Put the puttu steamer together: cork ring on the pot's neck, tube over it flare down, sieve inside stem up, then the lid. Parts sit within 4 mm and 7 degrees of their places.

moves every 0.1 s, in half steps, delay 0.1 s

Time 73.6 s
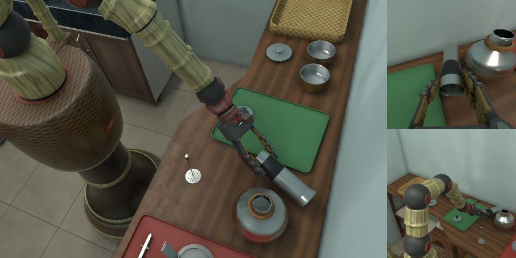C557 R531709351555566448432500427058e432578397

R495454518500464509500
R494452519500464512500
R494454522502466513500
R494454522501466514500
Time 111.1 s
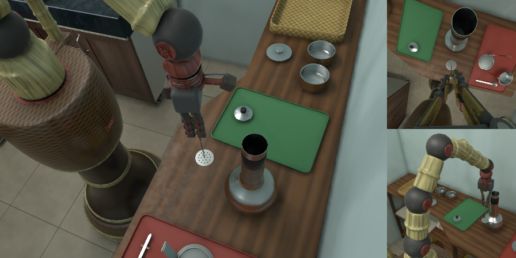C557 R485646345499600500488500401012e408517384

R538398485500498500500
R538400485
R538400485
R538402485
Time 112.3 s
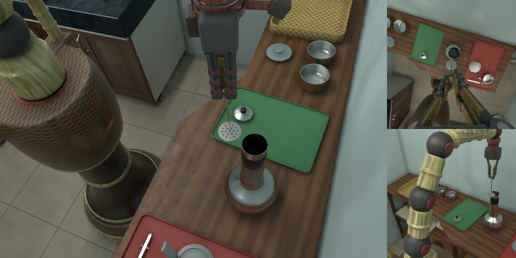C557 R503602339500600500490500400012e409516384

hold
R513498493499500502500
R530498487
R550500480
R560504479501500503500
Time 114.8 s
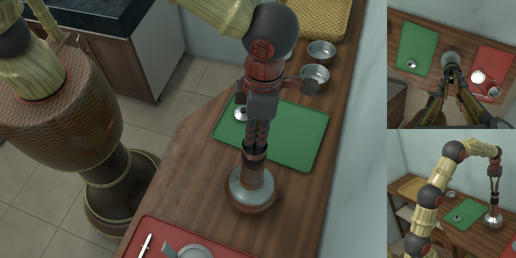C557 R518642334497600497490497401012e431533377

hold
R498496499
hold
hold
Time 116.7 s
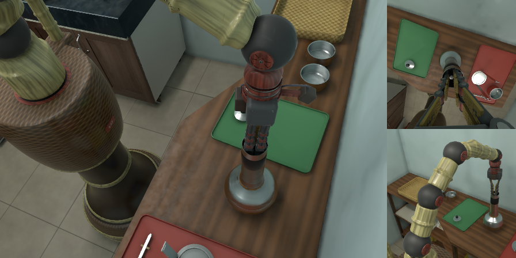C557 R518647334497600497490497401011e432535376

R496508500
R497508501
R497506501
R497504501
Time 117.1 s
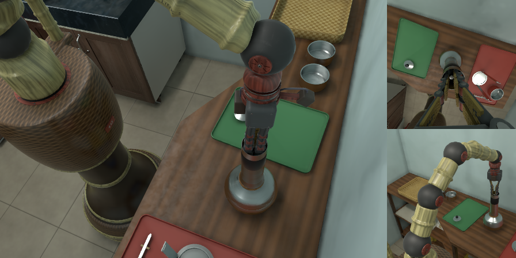C557 R518649334497600497490497401011e432536376

R497504501
R496504500
R496496500
hold
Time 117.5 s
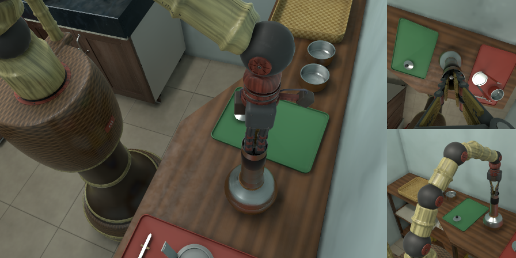C557 R518650334497600497490497401011e433536376

hold
hold
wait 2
R498496499500500500510
R498496499500500500505
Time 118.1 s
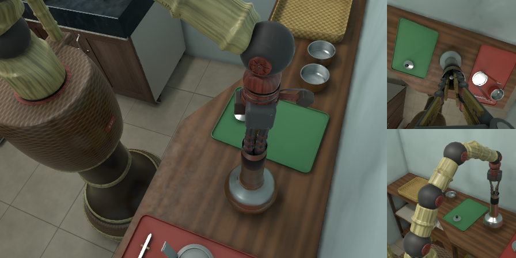C557 R518650334497600497490497401011e432536376

hold
hold
hold
hold
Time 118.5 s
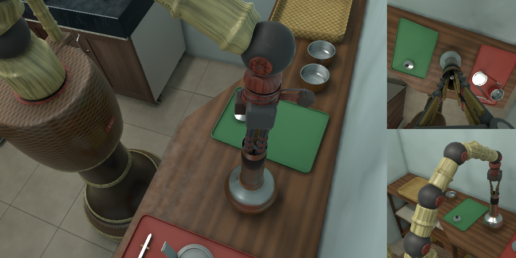C557 R518649334497600497490497401017e433536376

hold
hold
hold
hold
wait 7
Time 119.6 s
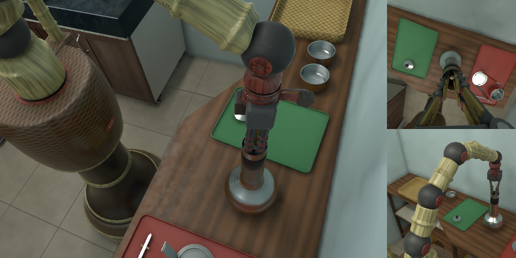C557 R518649334497600497490497401016e433536376

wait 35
R497496501
R497492501
R497488501
R497484501
R496484500
R496484500
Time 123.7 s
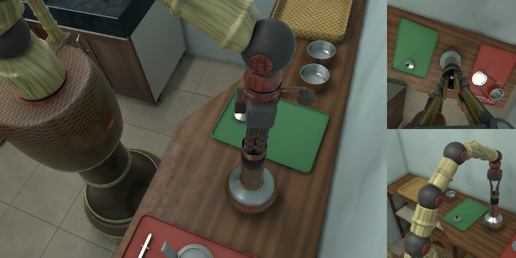C557 R518648334497600497490497401016e432535376

R496484500
R498486499
R498486499
R497486501
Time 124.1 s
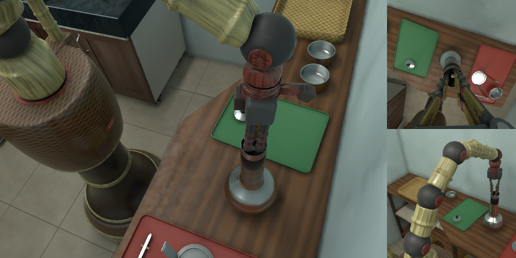C557 R518646334497600497490497401017e431534376

R497486501
R497486501
R498486499
R498486499
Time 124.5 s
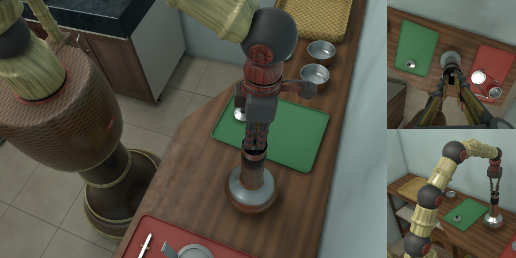C557 R518643334497600497490497401017e431534377

R497488501
hold
hold
hold
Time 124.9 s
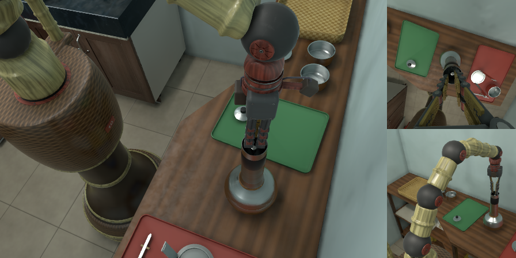C557 R518642334497600497490497401017e431533377

hold
R496480500
R496462503
R498448524500496496500
R498452554501494494504
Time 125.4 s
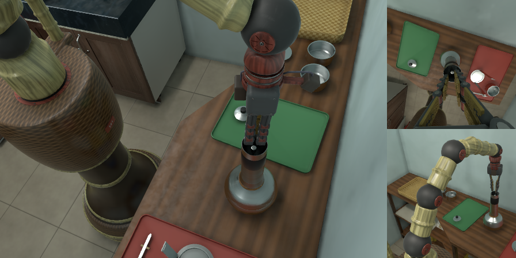C557 R518638334497600497490497401017e429532377

R496468585501490489500
R499492605502488488507
R499520609503486486500
R500542603504484484508
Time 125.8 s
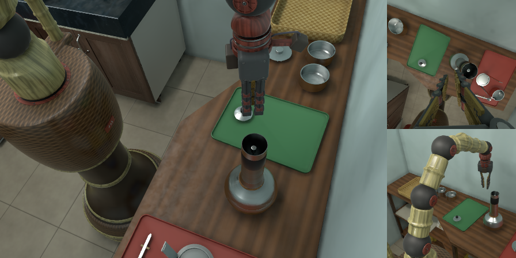C557 R518633353505600498498498400020e423525385

R499566589504484484500
R499578575504486484500
R498586570506486485500
R497588567505486487505
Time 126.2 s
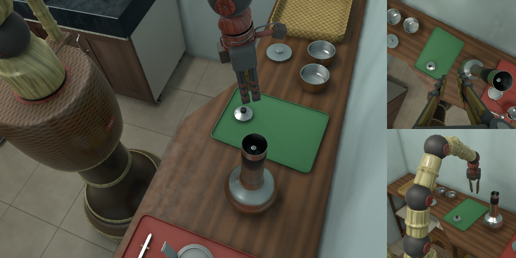C557 R519647371516599501508499400026e421523392

R495590566503486486500
R497590567504486484504
R497590567504486484500
R497590567504486484500
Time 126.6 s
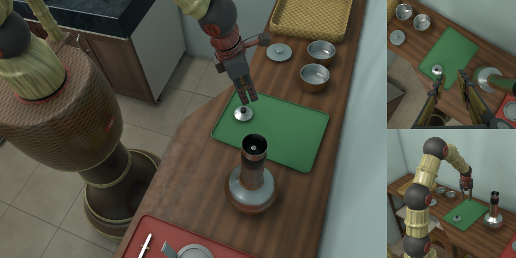C557 R519666385525597505519501402033e425527396

R497590567504486484500
R495590566504486484505
R496592560503486486500
R495594550503486486500
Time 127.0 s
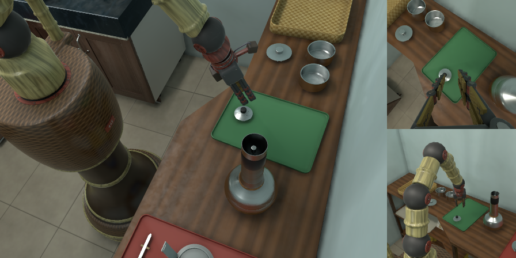C557 R519683398533594510527500404036e431536399

R497590535
R495580520
R498560508
R497540501
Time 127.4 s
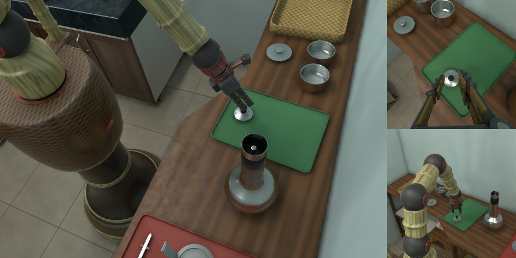C557 R519704407538592513533500406038e434552402

R498518499
hold
hold
hold
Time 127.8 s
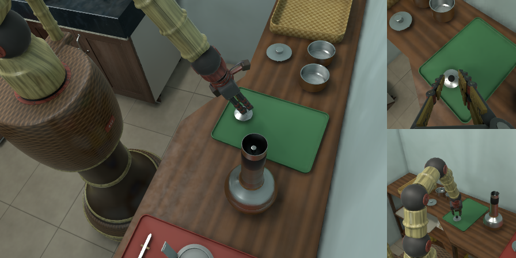C557 R519708407538591513533500406038e434557402

hold
hold
hold
R498506499501498498497
R498514499
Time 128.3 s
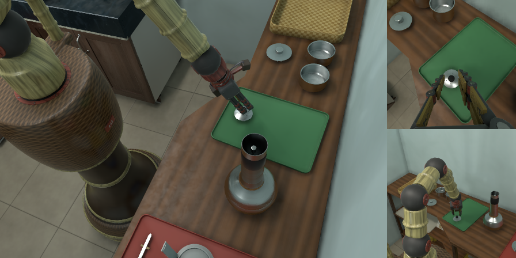C557 R519708407538591513533500406038e434557402

R497522498501500498493
R498520499501500498491
R496520500
R497514498
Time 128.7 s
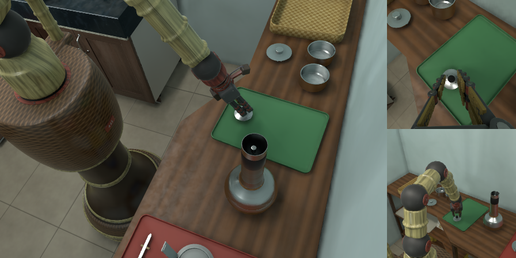C557 R520713407539591514534500406029e434562402

R497508498
hold
hold
R498496499500500500485
hold
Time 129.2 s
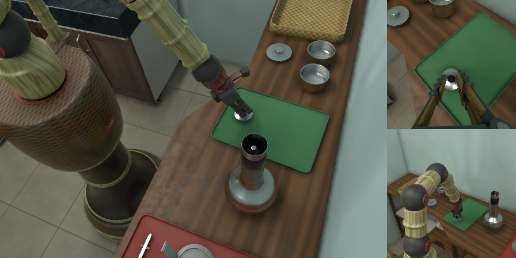C557 R520715407539591514534500406029e434565402

R497496498
hold
hold
hold
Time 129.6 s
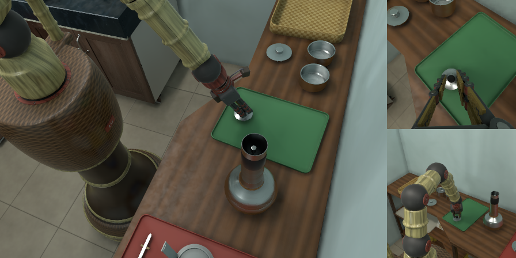C557 R520715407539591514534500406027e434564402

hold
hold
hold
hold
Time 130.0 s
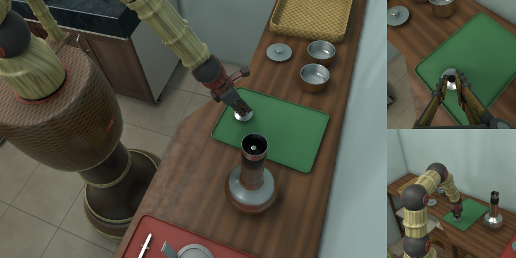C557 R520715407539591514534500406020e434564402

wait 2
R498482499501502498500
R497464496501504498500
R497440489500508500500
R494424478500510500500
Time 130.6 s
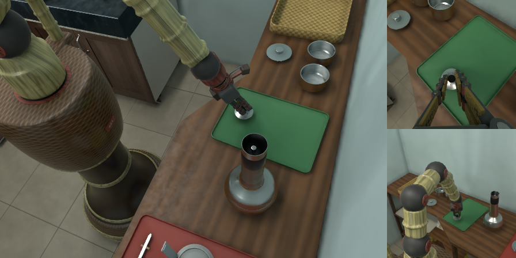C557 R520710406540591514532500405020e433562402

R492412461500512500500
R489410446499514502500
R490410435499514502500
R490414432499512502500
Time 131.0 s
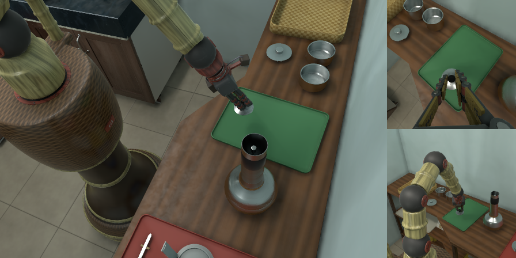C557 R518693398541591510523500403020e430547400

R490414432500512500500
R489414434500514500500
R487412433499514502500
R488414431499514502500
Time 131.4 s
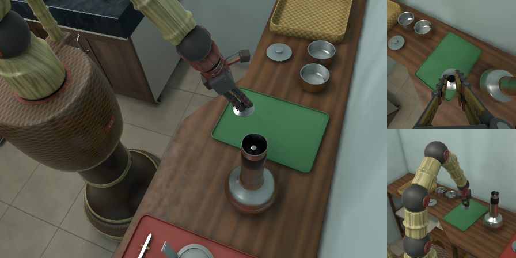C557 R517675385542591506514500401020e424532395

R491414431499514502500
R488414431500514500500
R488412431500514500500
R488412431500514500500
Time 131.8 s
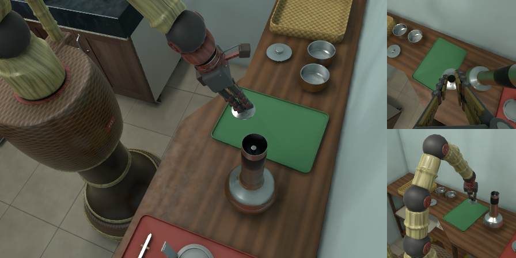C557 R515658371542591502504500400020e416521392

R491412431499514502500
R491414433499514502500
R491422438499512502500
R491434447499510502500
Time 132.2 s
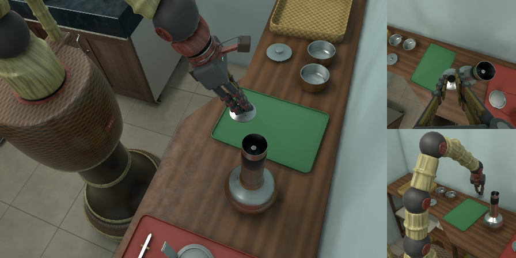C557 R513643359541591498496500400020e407515390

R494450462500508500500
R495466476
R495482488
hold
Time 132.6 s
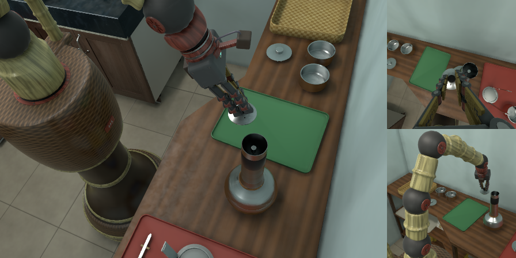C557 R512632351541591496490500400020e403513390

R498496499
hold
hold
R496498500500502500500
hold
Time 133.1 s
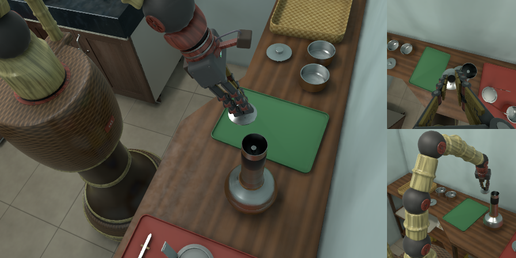C557 R512632350541591496490500400020e402513389

hold
R503496483
R508498465
R514500446
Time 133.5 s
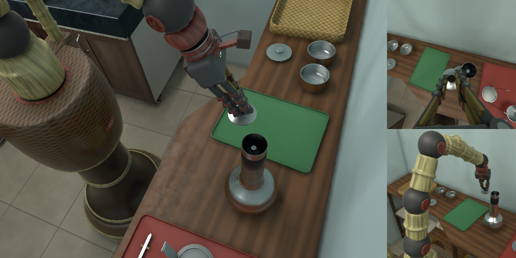C557 R512632349541591495489500401020e403513389

R517500434
R516504435
R512508445498500499500
R506514469
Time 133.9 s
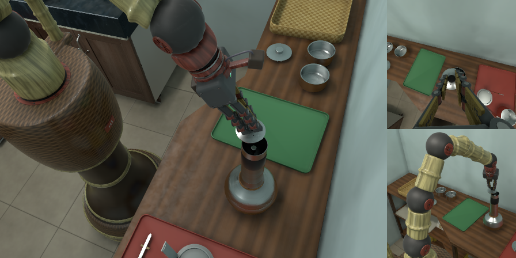C557 R516633337540591496490500401020e408516383

R500518491
R496518503
R495516504
R497512501
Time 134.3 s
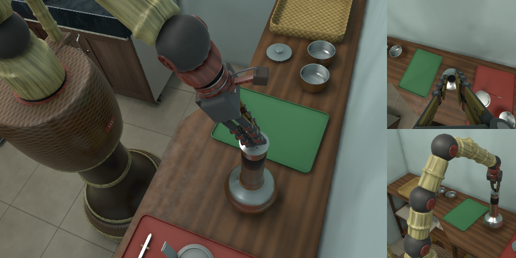C557 R517637333541591495490500401020e410518380

R497508501
hold
R497500501
hold
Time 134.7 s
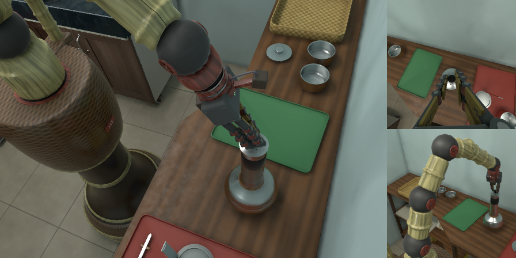C557 R517639333541591495490499401020e411519380

hold
R497500501500500500511
hold
hold
hold
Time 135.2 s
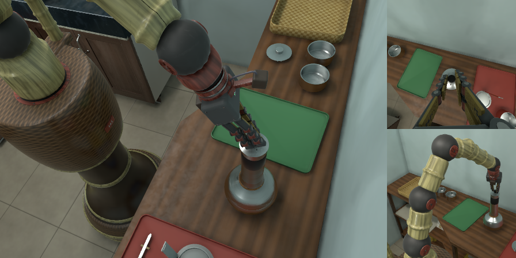C557 R517639333541591495490499401020e411519380

hold
hold
R495488502500500500505
R490474501
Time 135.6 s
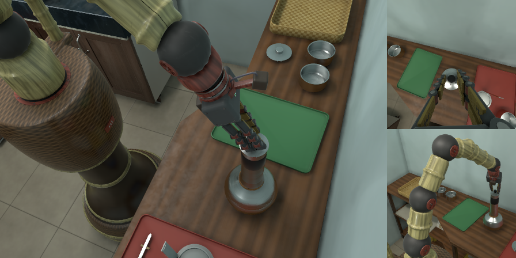C557 R517639333541591495490499401031e411519380

R478454502500500500514
R461438504
R440430505500500500524
R415436508
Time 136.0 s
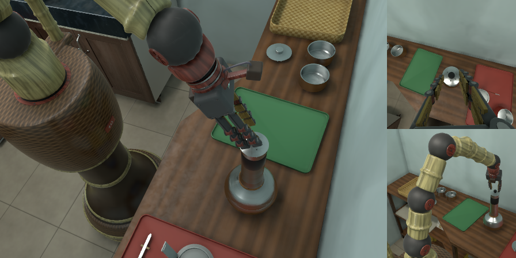C557 R513632333541591495490499401046e405515382

R409444507500500500521
R415454508
R434464507502500501511
R456476505
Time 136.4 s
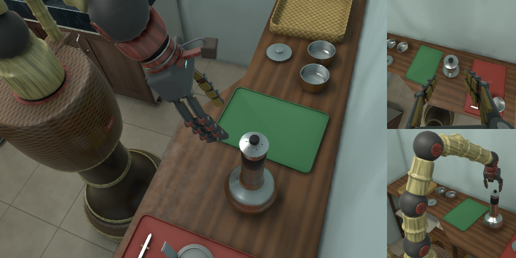C557 R496620335542591495489499401076e389508389

R474486501
R488494500
R496496500
hold
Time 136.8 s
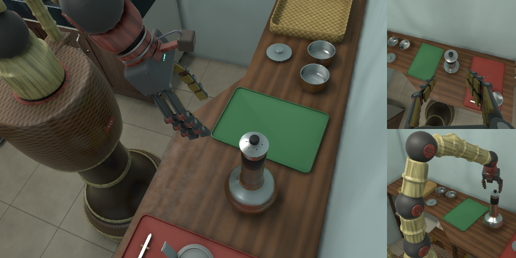C557 R490617336541591496490500401080e384506392

hold
hold
hold
hold
R496498503
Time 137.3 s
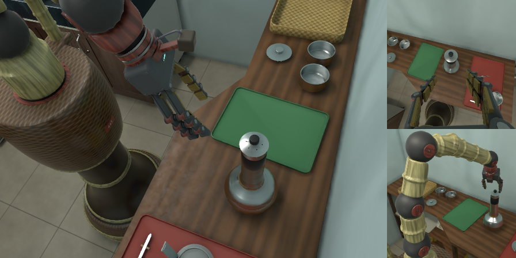C557 R489617336541591496490500401080e384506392

hold
hold
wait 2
R498496499
hold
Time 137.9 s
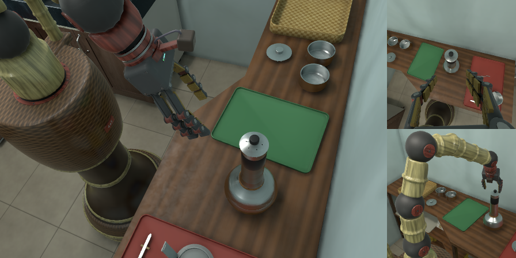C557 R489617336541591496490500401080e384506392

hold
hold
hold
hold
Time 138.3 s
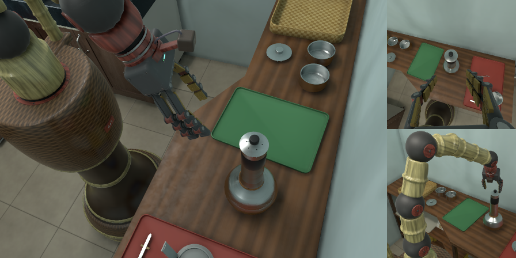C557 R489617336541591496490500401080e384506392

hold
hold
hold
hold
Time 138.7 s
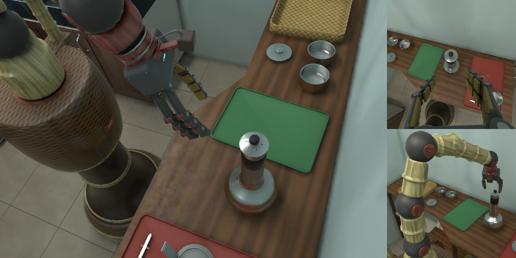C557 R489617336541591496490500401080e384506392

done
